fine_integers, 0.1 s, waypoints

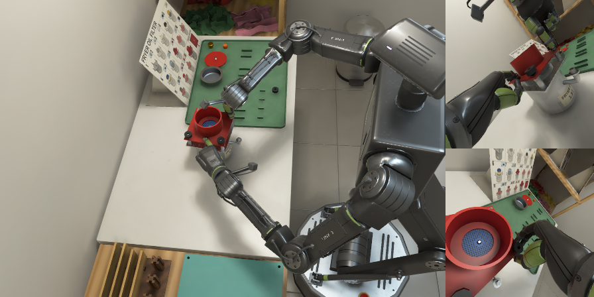R 560 -144 925, -1 1 -100, 47 -88 -1, 19, tips 13 30 124, 24 63 125, 6 65 125, -10 40 63, -21 39 57. L 591 30 875, 41 -40 -82, -59 56 -58, 0, tips 33 -78 95, 29 -110 121, 5 -40 64, -10 -38 58, -22 -37 55. Base. Camera 199 757 2087, 24 -52 -82, -95 -29 -9
56015,-14407,92452,-30378,-7592,167,1928,1314,2972,12359,2382,6346,12460,591,6455,12466,-977,4007,6283,-2080,3905,5679,59127,3048,87486,-10959,25667,-8200,0,3268,-7808,9458,2891,-11006,12104,547,-4001,6360,-977,-3803,5836,-2226,-3736,5466,0,0,0

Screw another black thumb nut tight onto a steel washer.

56069,-14421,92465,-31292,-2805,149,647,1386,2844,12373,2357,6529,12462,610,6553,12473,-973,4025,6387,-2080,3905,5779,59091,3129,87079,-10984,25740,-8068,0,3283,-7894,9504,2754,-10209,12384,544,-4003,6351,-978,-3809,5825,-2202,-3761,5502,-16,9,3
